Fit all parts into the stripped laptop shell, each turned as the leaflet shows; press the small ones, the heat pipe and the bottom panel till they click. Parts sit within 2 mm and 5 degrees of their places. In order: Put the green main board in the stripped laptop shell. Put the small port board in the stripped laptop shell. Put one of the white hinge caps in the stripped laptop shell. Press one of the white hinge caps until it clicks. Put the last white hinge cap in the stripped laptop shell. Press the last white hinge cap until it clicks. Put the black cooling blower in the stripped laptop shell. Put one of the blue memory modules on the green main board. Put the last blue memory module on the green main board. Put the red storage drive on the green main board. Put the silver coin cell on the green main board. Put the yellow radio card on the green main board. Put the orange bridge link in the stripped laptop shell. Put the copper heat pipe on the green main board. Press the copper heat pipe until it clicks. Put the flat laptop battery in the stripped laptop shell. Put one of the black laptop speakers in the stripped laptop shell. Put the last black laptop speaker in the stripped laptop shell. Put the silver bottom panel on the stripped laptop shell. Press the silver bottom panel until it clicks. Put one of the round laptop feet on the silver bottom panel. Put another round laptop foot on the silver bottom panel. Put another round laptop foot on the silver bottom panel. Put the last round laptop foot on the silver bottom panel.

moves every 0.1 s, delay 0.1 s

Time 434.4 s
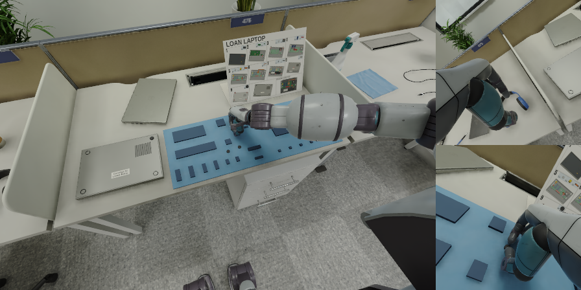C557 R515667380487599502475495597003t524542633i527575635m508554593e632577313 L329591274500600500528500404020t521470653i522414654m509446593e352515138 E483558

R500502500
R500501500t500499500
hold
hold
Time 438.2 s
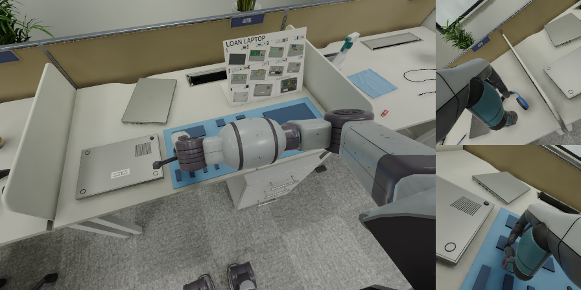C557 R454657336486599502475495597000t524544633i527572636m509555579e581604327 L329591274500600500528500404020t521470653i522414654m509446593e352515138 E483558

R462505472e456518497
R469506473e463516495
R479510480e475513494
R488512487e487510494
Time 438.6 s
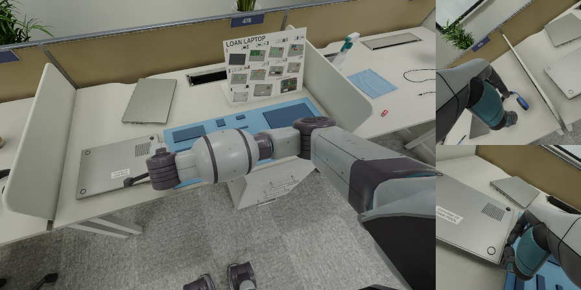C557 R439659324487599503475494597000t524544633i527572636m509555579e565611326 L329591274500600500528500404020t521470653i522414654m509446593e353515138 E483558

R495507495e495505496
R499503498e499501499
hold
hold
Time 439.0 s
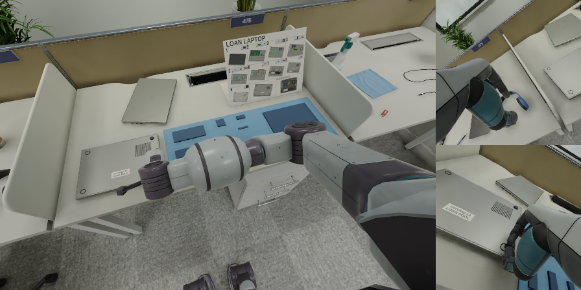C557 R437662322487599503475494597000t524544633i527572636m509555579e564612325 L329591274500600500528500404020t521470653i522414654m509446593e352515138 E483558

R500500501
R498501501500500501500
R497501501
R497502501
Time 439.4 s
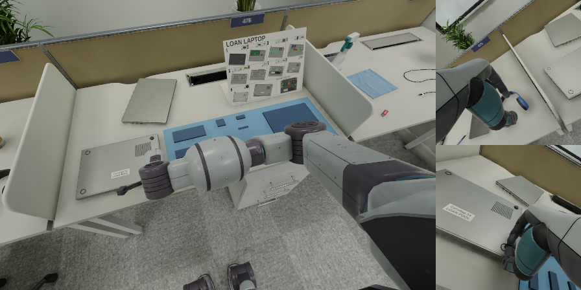C557 R437662323486599503475494597000t524544633i527572636m509555579e564612325 L329591274500600500528500404020t521470653i522414654m509446593e352515138 E483558

R497503501
R498504500
hold
R500502500m500501500
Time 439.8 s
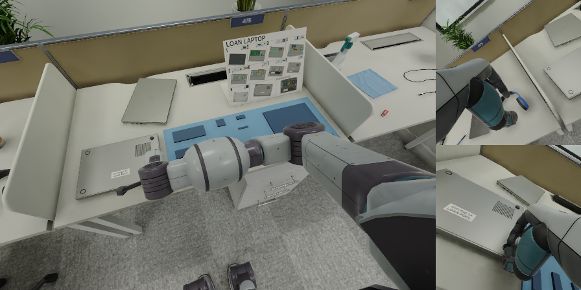C557 R436663323486599503475494597000t524544633i527571636m509555579e563613324 L329591274500600500528500404020t521470653i522414654m509446593e352515138 E483558

Rt500504499
R500503500t500503499i500497499m500500502
R500504500t500504499i501497498
R500504500
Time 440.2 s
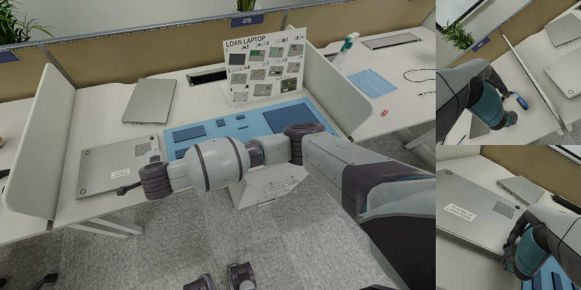C557 R436664323485599503475493597000t524544633i527571635m509555580e563613324 L329591274500600500528500404020t521470653i522414654m509446593e352515138 E483558

R500500500t501505498i501496498
Rm500500499
hold
Rm500500498
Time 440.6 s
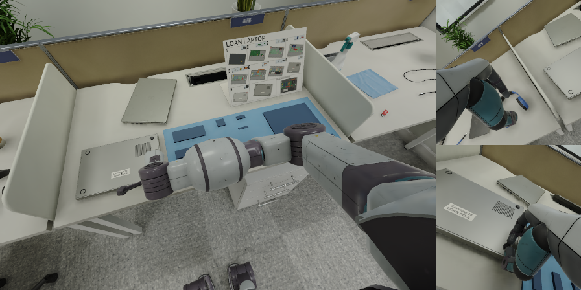C557 R436664323486599503475494597000t524544633i527572635m509555580e563613324 L329591274500600500528500404020t521470653i522414654m509446593e352515138 E483558

hold
hold
hold
R500503500t501504499i500497499
R500506500m500500501
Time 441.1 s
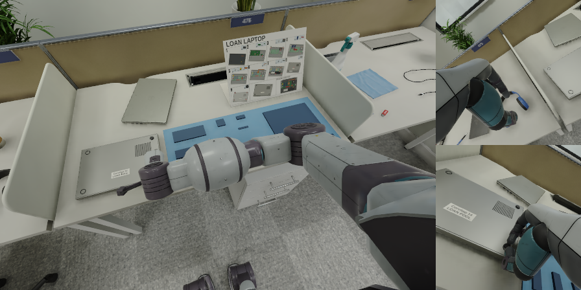C557 R436664323486599503475493597000t524544633i527572635m509555579e563613324 L329591274500600500528500404020t521470653i522414654m509446593e352515138 E483558

R500507500t501504498i500496499
R500508500t501505498
R500509500t501506498i501495498
R500509500t501507498i501494498m500500499
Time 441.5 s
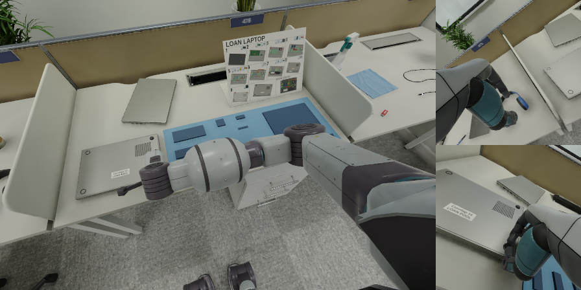C557 R436664323485599503475493597000t524544632i527572635m509555580e563614324 L329591274500600500528500404020t521470653i522414654m509446593e352515138 E483558

R500509500i501493497
Rt501508498i501492497
R499510501
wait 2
R499500501t501504499i501495499
Rt500501500i500499500
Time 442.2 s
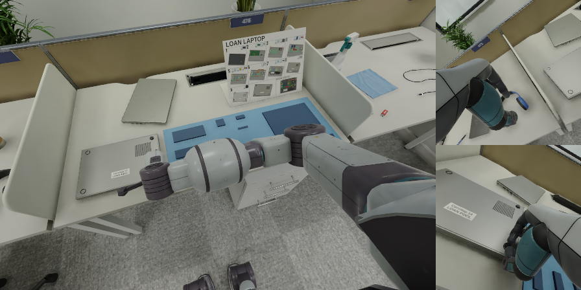C557 R436664323485599503475493597000t524544632i527572635m509555579e563614324 L329591274500600500528500404020t521470653i522414654m509446593e352515138 E483558

R499501500t500499499i500501499
R500499500t500499499
R501492500i500502500
R504485502t500496501i499504501m500499503
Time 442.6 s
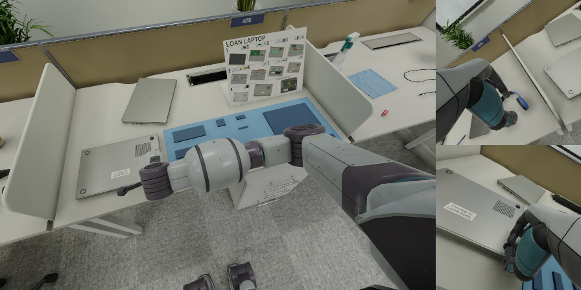C557 R436664323486599503475494597001t524543632i527573634m509555579e564614324 L329591274500600500528500404020t521470653i522414654m509446593e352515137 E483558

R517483507i499505501m500500507e517489507
R532486513m500500507e534484507
R544491517m500500508e548482504
R550495518t500499500m500500507e555481500
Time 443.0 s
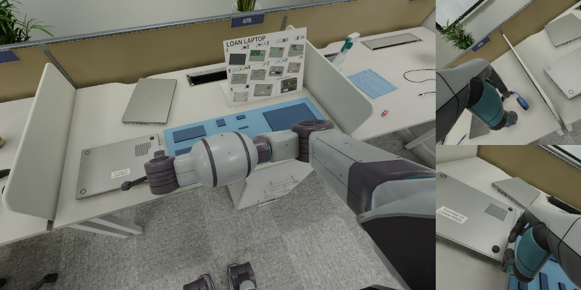C557 R445657326486599503475493597007t524539633i526578635m509555586e576608326 L329591274500600500528500404020t521470653i522414654m509446593e353515137 E483558

R553498519e558480496
R553499520e558478493
R553500520m500500502e557476491
R552500520499500500500e555474488
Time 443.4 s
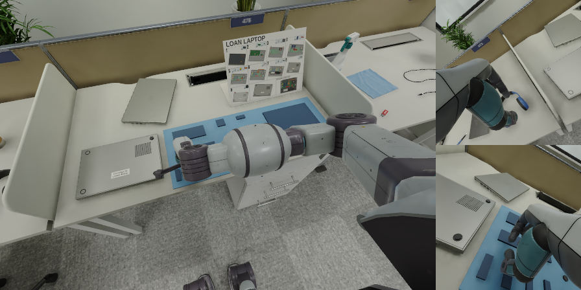C557 R467656334486599503475493597008t524539633i526578635m509555592e600599323 L329591274500600500528500404020t521470653i522414654m509446593e352515137 E483558

R552501521e553472485
R553501521e551470483
R553501520e549469481
R553500519e547468479
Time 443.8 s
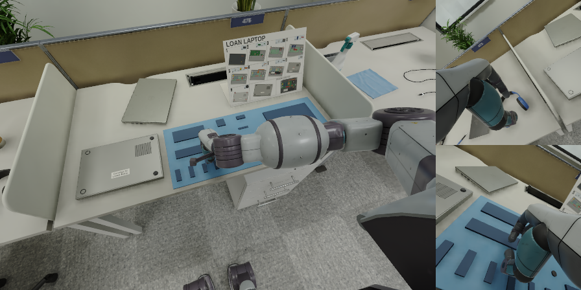C557 R490657343486599502475494597008t524538633i526578635m509555593e622586316 L329591274500600500528500404020t521470653i522414654m509446593e352515137 E483558

R553501520500500499500e543468478
R552503520e539469477
R549505519e534471477
R545508516499500500500
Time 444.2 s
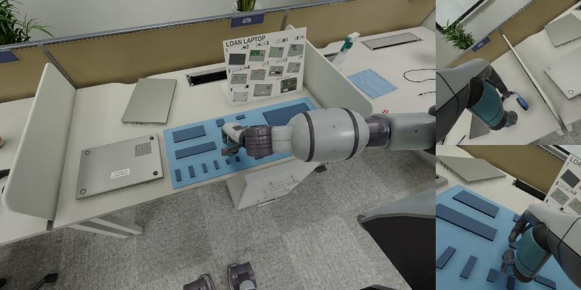C557 R512657351487599502475494597008t524538633i526578635m509555593e639573306 L329591274500600500528500404020t521470653i522414654m509446593e352515137 E483558

R533513512
R520515508
R509511504
hold
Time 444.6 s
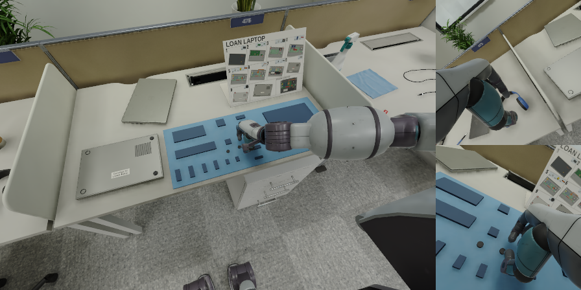C557 R524663356487599501475495597008t524538633i526578635m509555593e644570302 L329591274500600500528500404020t521470653i522414654m509446593e352515138 E483558

hold
hold
R499501499
R497502499t501502500i501497499m500500499
R496502498t500501501i500498500m500499500
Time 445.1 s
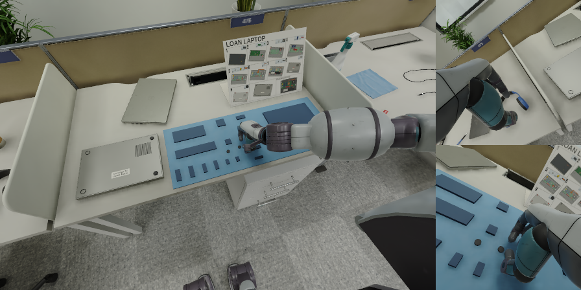C557 R524663356486599502475495597007t524539633i526578635m509555593e644570302 L329591274500600500528500404020t521470653i522414654m509446593e352515138 E483558

R496502498t500501500i500499500
R496503499t500504499i500497499m500500498
R497504499t501500500i500499500m500501500
R498504499t501502499i501497499m500500499
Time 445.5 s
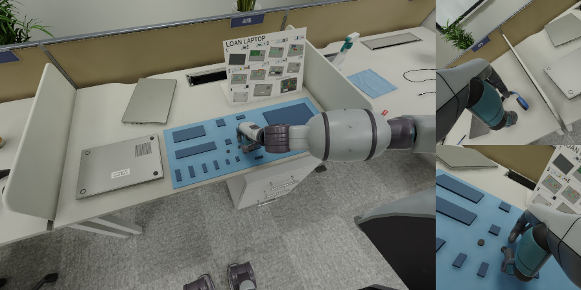C557 R522664355486599502475495597003t524541633i527575635m509554592e643572303 L329591274500600500528500404020t521470653i522414654m509446593e352515138 E483558

R499505499t500499501i500501501m500500501
R500505500m500500501
R500505500
R500505500
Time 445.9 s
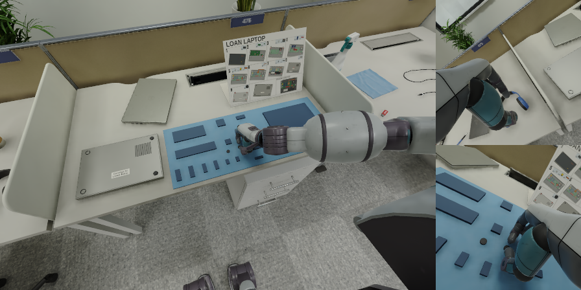C557 R522666355487599502475495597004t524541633i527575636m509554593e642573303 L329591274500600500528500404020t521470653i522414654m509446593e352515138 E483558

R500505500
R500504500
R499503500
hold
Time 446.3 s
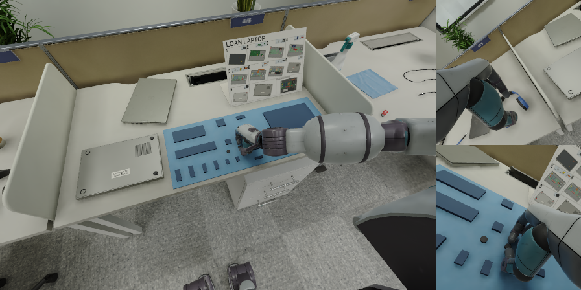C557 R522668355487599502475495597004t524541633i527576636m509554593e642574302 L329591274500600500528500404020t521470653i522414654m509446593e352515138 E483558

R500500500
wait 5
Rt500502500i500498500
Rt500505500i500495500
Rt500505500i500495500
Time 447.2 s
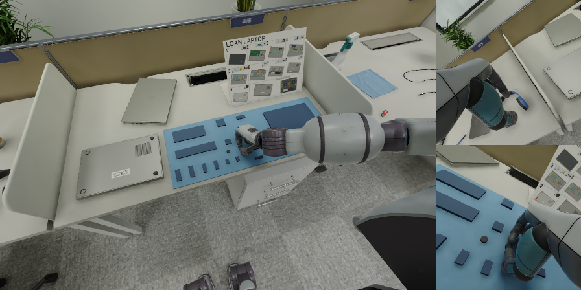C557 R522668355487599502475495597001t524543633i527574636m509554593e642574302 L329591274500600500528500404020t521470653i522414654m509446593e352515138 E483558

Rt500504500i501495500
Rt500501499i500498499m500500499
Rt501502497i501497497m500500496
hold
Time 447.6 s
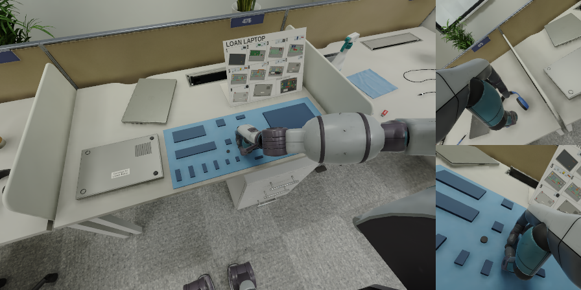C557 R522668355486599502475495597000t524543633i527572636m509554591e642574303 L329591274500600500528500404020t521470653i522414654m509446593e352515138 E483558

Rt501504498i501496498m500500496
Rt500505499m500500496
Rm500500496
Rm500500496
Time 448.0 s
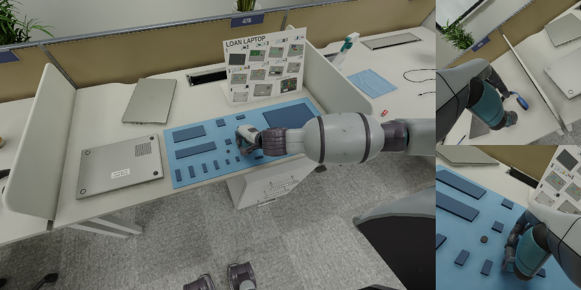C557 R522668355486599502475495597000t524543633i527572635m509555586e642574303 L329591274500600500528500404020t521470653i522414654m509446593e352515138 E483558

hold
Rt501505498m500500496
hold
Rm500500497
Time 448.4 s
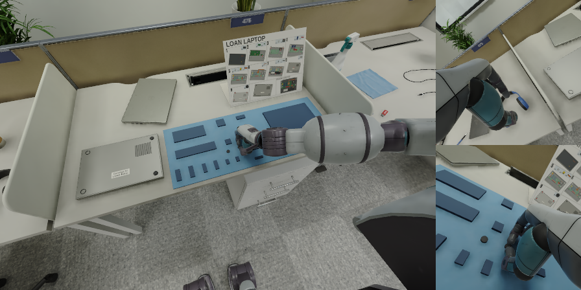C557 R522668355486599502475495597000t524544633i527572635m509555581e642574303 L329591274500600500528500404020t521470653i522414654m509446593e352515138 E483558

R500499500m500501498
R499492500
R494484500
R480482499
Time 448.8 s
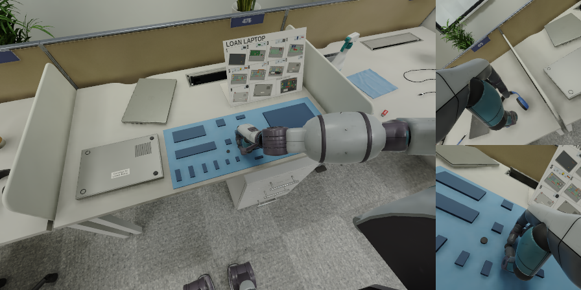C557 R521665355486599502475495597000t524544633i527572635m509556579e642573303 L329591274500600500528500404020t521470653i522414654m509446593e352515138 E483558

R466485498
R453490497e468521525
R447493498e460525528
R444496498e455527528
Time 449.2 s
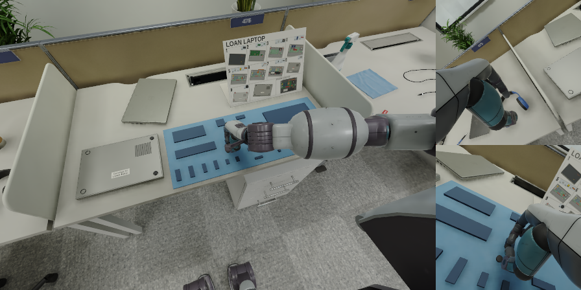C557 R503660354486599502475495597000t524544633i527572636m509556579e630581312 L329591274500600500528500404020t521470653i522414654m509446593e352515138 E483558

R444498496e453527526
R445498496e451526524
R445499496e449524521
R444499497e448522519
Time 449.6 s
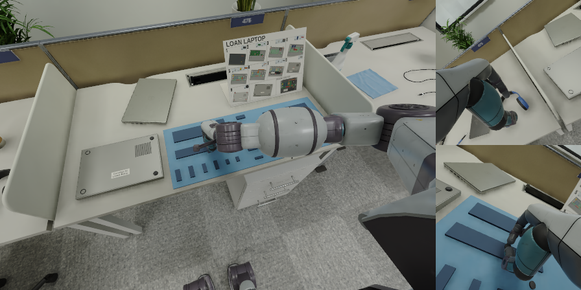C557 R480659353487599501475495597000t524544633i527572636m509556579e610592322 L329591274500600500528500404020t521470653i522414654m509446593e352515138 E483558

R444498497e446519517
R444499497e446518515
R444499497e445516513
R445499496t501504498i500497499e445514511
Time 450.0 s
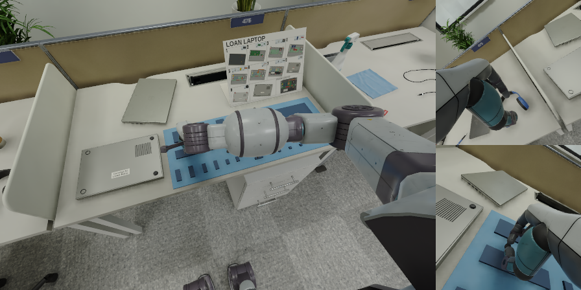C557 R456658352487599501475495597000t524544633i527572636m509556579e587599329 L329591274500600500528500404020t521470653i522414654m509446593e352515138 E483558

R445499496t501503498m500500502e445512508
R444498497501500501500e445509506
R444498497t501504498i501496498e445507504
R445499497e445506502
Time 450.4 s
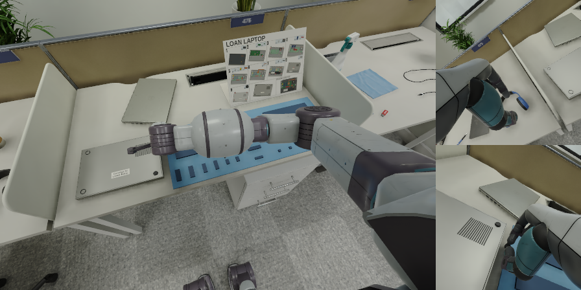C557 R432658350486599502475495597000t525544633i527572636m509556581e563603332 L329591274500600500528500404020t521470653i522414654m509446593e352515138 E483558

R445499497i501495498m500500499e445505499
R445498497m500500498e445503497
R444498497e445500495
R444499497t500505498e445499493
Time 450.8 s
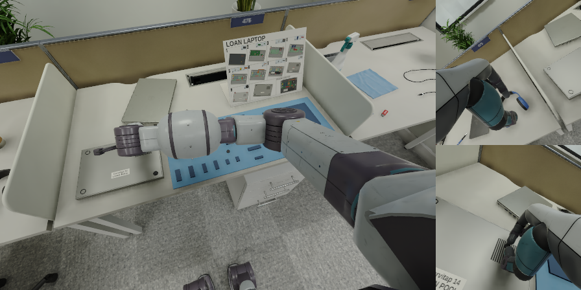C557 R409657349487599501475495597000t525544633i527572636m509556580e539604331 L329591274500600500528500404020t521470653i522414654m509446593e352515138 E483558

R444499497e446497491
R445499496e446496489
R445499497e446490489
R445501497e445479493
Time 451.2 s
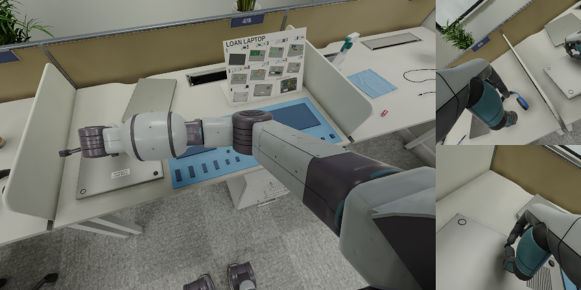C557 R385657348487599501475495597000t524544633i527572636m509556579e516602327 L329591274500600500528500404020t521470653i522414654m509446593e352515138 E483558

R446501497e447479491
R451504497e452487484
R459508498e460494481
R472510500e473497484
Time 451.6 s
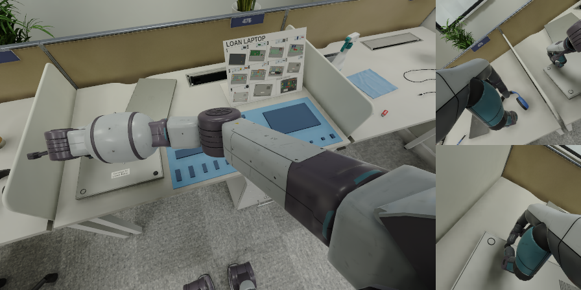C557 R365659347487599502475495597000t524544633i527572636m509556579e495595321 L329591274500600500528500404020t521470653i522414654m509446593e352515138 E483558

R485512500
R495508500
hold
Rt500503499i500496498
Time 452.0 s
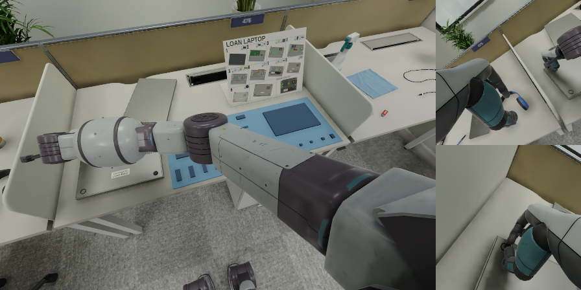C557 R360662346486599502475494597000t524544633i527572636m509556579e490595318 L329591274500600500528500404020t521470653i522414654m509446593e352515138 E483558

Rt500502499i500497498m500499502
R500501501m500499504
R498501501m500499504
R497501501499500501500m500500503
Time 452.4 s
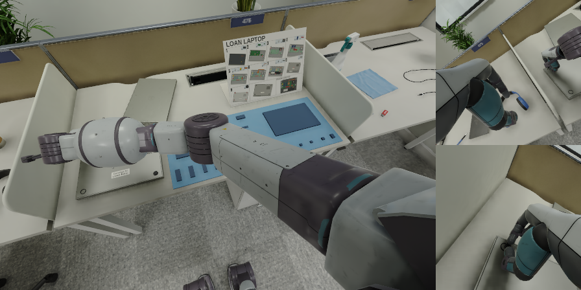C557 R360662347486599502475494597000t524543633i527572636m509554583e490596318 L329591274500600500528500404020t521470653i522414654m509446593e352515138 E483558

R496502501
R498503501
R499503500
hold
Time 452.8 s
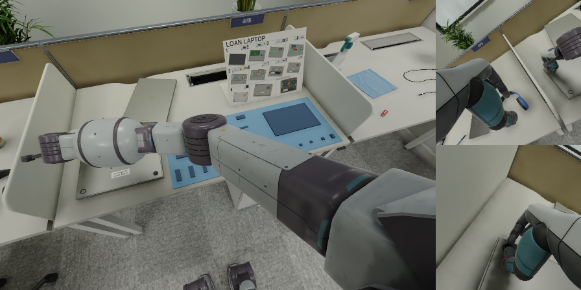C557 R359663347485599501475495597000t524543633i527572636m509555584e490596317 L329591274500600500528500404020t521470653i522414654m509446593e352515138 E483558

R500502500
hold
R500502500
R500503500
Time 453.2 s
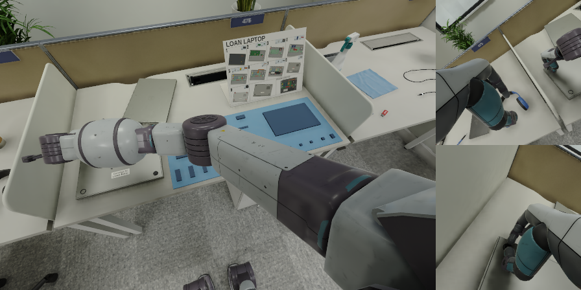C557 R359663347485599502475495597000t524543633i527572635m509555584e489596317 L329591274500600500528500404020t521470653i522414654m509446593e352515138 E483558

R500503500
R500504500
R500505500t501504499
R500500500i501496499m500500499
Rm500500498
Rm500501497
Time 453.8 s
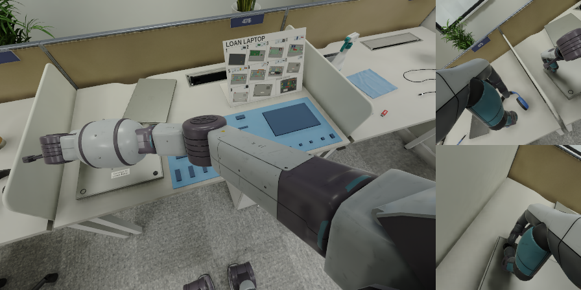C557 R359663347485599501475495597000t524543633i527572635m509555584e490596317 L329591274500600500528500404020t521470653i522414654m509446593e352515138 E483558

hold
Rt500505498
hold
R500502501t500506497i500495498
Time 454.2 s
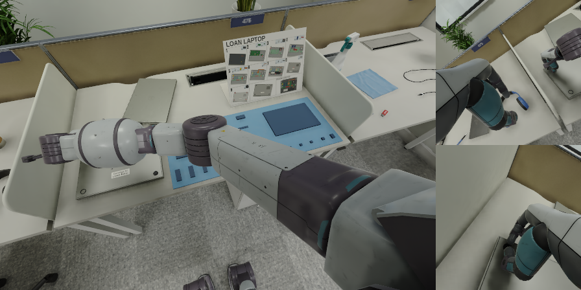C557 R359663347485599501475495597000t524543634i527572636m509556581e490596317 L329591274500600500528500404020t521470653i522414654m509446593e352515138 E483558

R500505501t501508496i501493497m500500499
R500507501t501509496m500500498
R500508500
R500509500
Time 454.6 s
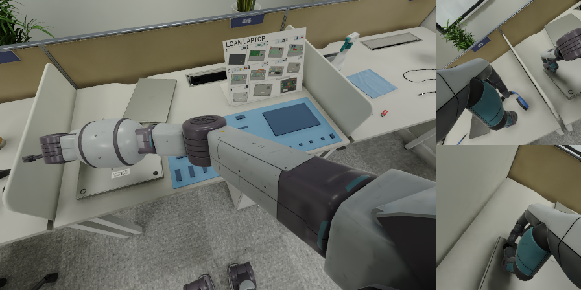C557 R359664347485599502475494597000t524543633i527572635m509556580e489597317 L328591274500600500528500404020t521470653i522414654m509446593e352515138 E483558

R500510501i501492497m500500499
R500510501
hold
hold
R500511501
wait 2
R499502501t501505498i501494498
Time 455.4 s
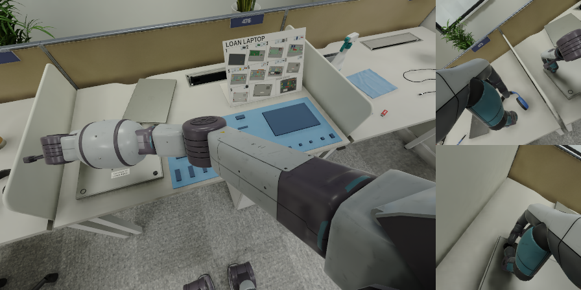C557 R358664347485599502475494597000t524544632i527572635m509556579e489597317 L328591274499600500528500404020t521470653i522414654m509446593e352515138 E483558

R500501501t500501500i500498500
Rt500499500i500501500
R500500500
R501493500t500499500i500502500
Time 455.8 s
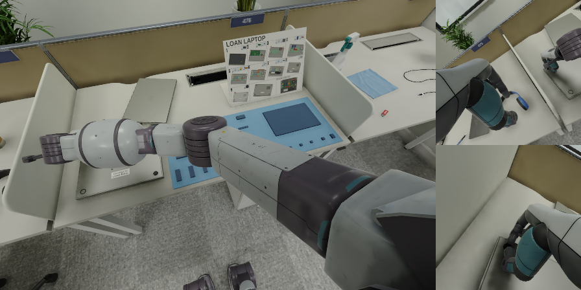C557 R359664347485599501475495597000t524543633i527572635m509556579e490597316 L329591274500600500528500404020t521470653i522414654m509446593e352515138 E483558

R505485501500499500500t500498500i500502500
R518483502500496500500t500496500i499505500m500499506
R533487502500493500500t500497500m500500507e540500526
R546492503500491500500m500500507e554501530
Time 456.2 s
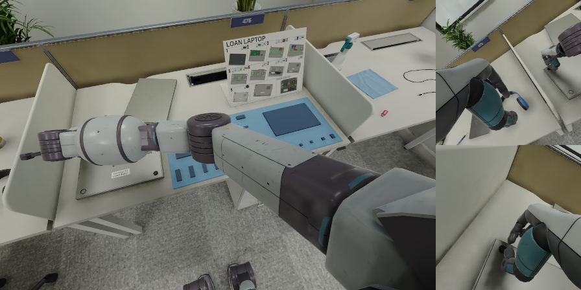C557 R364658347485599501471494596005t524540633i526576635m509555582e499596323 L329591274500600500528500404020t521470653i522414654m509446593e353515138 E483558

R553495503500489500500m500500507e561502528
R556498502499489499500m500499506e564502525
R556500502499489499500m500499505e563500521
R555501502499488499500e563498518
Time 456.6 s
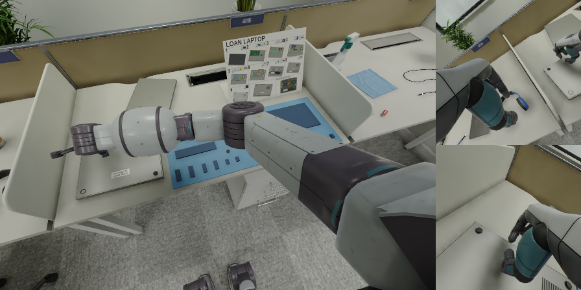C557 R386656348485599500458493590007t524539633i526578635m509554591e525597333 L329591274500600500528500404020t521470653i522414654m509446593e352515137 E483558

R555501503499488499500e563494515
R556501503499489500500e563492512
R556500503499489500500e563490510
R556501502498489499500e562488507
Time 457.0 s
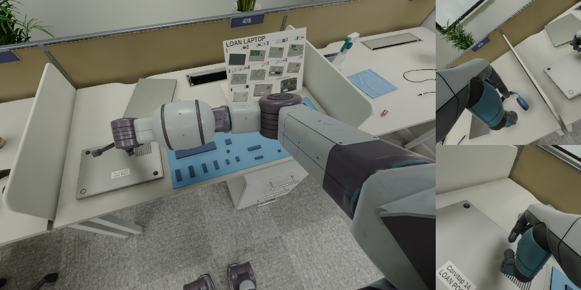C557 R409656349485599498443493582007t524539633i526578635m509554592e551595338 L329591274500600500528501404020t521470653i522414654m509446593e352515138 E483558

R556501502498489499500e561485504
R556501503499489500500e561482502
R556502502499489500500e560481499
R556502502499489500500e558479497
